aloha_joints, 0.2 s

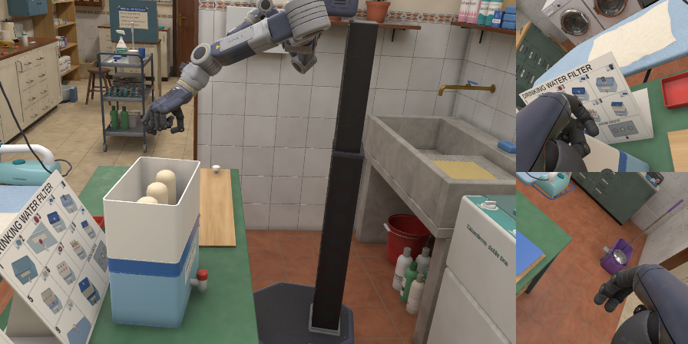R joints 82 59 -48 118 76 -101 -3, 386 -336 475, 0 0 -100, 94 33 0, 53, tips 15 13 124, 24 81 126, 7 81 125, -10 40 66, -21 39 59. L joints 93 102 -114 108 53 -45 74, 408 492 351, 1 1 -100, -79 -62 -2, 23, tips 17 -21 107, 16 -75 108, 6 -44 75, -10 -40 66, -21 -39 59. Torso joints 820. Base. Camera -23 1652 740, 13 -92 -37, -98 -16 6
[1.632, 1.773, -1.985, 1.880, 0.929, -0.784, 1.292, 0.24, 0.017, -0.021, 0.107, 0.016, -0.075, 0.108, 0.006, -0.044, 0.075, -0.010, -0.040, 0.066, -0.021, -0.039, 0.059, 1.437, 1.031, -0.842, 2.055, 1.319, -1.762, -0.044, 0.55, 0.015, 0.013, 0.124, 0.024, 0.081, 0.126, 0.007, 0.081, 0.125, -0.010, 0.040, 0.066, -0.021, 0.039, 0.059, 0.820, 0.000, 0.000, 0.000]

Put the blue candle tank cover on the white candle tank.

[1.545, 1.754, -1.967, 1.952, 0.855, -0.863, 1.392, 0.17, 0.017, -0.026, 0.107, 0.016, -0.072, 0.108, 0.006, -0.043, 0.075, -0.010, -0.041, 0.066, -0.021, -0.039, 0.059, 1.434, 1.037, -0.837, 2.054, 1.325, -1.764, -0.041, 0.55, 0.015, 0.013, 0.124, 0.025, 0.081, 0.126, 0.007, 0.081, 0.125, -0.010, 0.040, 0.066, -0.021, 0.040, 0.059, 0.818, 0.000, 0.000, 0.000]
